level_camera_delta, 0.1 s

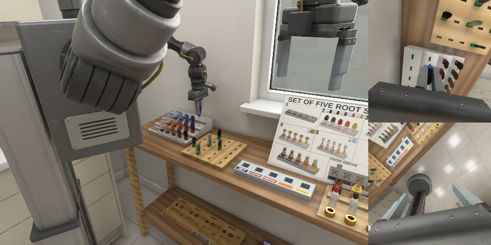R 226 113 436, 0 100 0, 38 0 -92, 110. L 52 447 1129, 0 100 0, -65 0 -76, 11. Base. Camera 584, -2 41 91, 100 6 0

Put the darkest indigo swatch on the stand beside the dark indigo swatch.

R500500500 L500515500500500500489 B500500500
